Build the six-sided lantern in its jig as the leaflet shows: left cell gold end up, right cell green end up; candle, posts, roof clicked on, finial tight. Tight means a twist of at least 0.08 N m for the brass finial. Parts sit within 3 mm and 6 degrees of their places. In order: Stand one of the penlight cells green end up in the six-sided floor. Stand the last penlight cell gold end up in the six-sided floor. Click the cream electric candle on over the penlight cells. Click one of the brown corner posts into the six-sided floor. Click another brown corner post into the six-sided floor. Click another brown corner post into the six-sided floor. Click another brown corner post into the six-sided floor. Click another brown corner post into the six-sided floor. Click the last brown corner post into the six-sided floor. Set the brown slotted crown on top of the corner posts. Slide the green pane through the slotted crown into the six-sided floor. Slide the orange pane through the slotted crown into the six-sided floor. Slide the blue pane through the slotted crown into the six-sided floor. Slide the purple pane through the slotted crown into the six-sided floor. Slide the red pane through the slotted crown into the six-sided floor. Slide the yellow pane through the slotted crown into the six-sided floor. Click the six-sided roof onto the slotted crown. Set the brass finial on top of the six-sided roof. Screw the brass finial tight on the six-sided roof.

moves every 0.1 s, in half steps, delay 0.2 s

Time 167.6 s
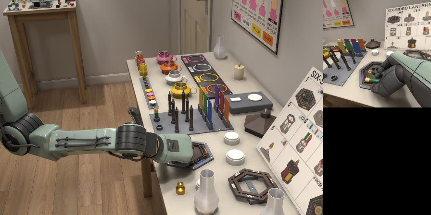C528 R507665495492577564599501512011t520535649i521578651m508552590r487548580e402636481

Ri500494500
R500500500t500505500i501493500
Rt500504500i501493500
Rt500504500i501493500
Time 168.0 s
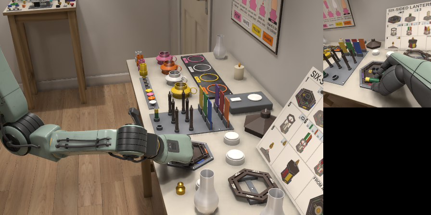C528 R506665494491576564599501513004t520539649i521572651m508552590r487548580e403636480

Rt500503499i501495498
Rt500508497i501492496m500500497r500500497
Rt501514495i502488494m500499496r500500496
Ri502488496
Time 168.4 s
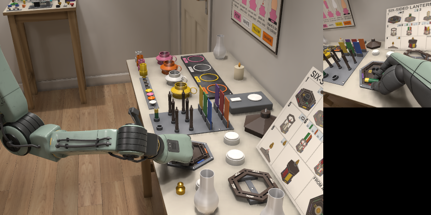C528 R506665494491576564599501513002t520539649i522568651m508552590r487548580e403636480

R500498500m500500496r500500497
R500484500496498499500i502487496m500500496r500500497
R499472502491498497500m500500496r500500497
R501470504481496493500m500500496r500501497
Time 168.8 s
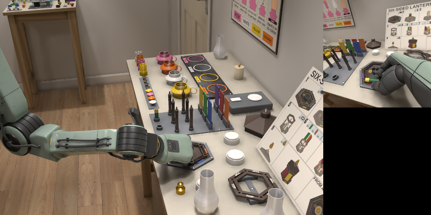C528 R506665494491576564599501513000t519541648i522569650m508552584r487549575e403636480

R500472506472494490500m500500496r500501497
R502474507468494488500
R504476508468494488500m500500497r500501497
R505478508469494487500
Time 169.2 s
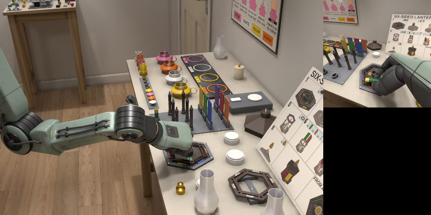C528 R507659494494587550599497517000t519541648i522569650m508552579r487549571e403636482

R505480508469494487500t502512497m500501498r500501498
R507480509468494488500
R509480512468494488500m500502499r500501499
R510482512466494488500
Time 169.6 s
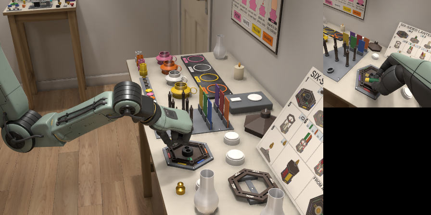C528 R508654495501596527597492522000t519541648i522569650m508553577r487551568e402637485

R511486510466494488500
R513486511469494487500
R514486514469494487500
R514488514469494487500
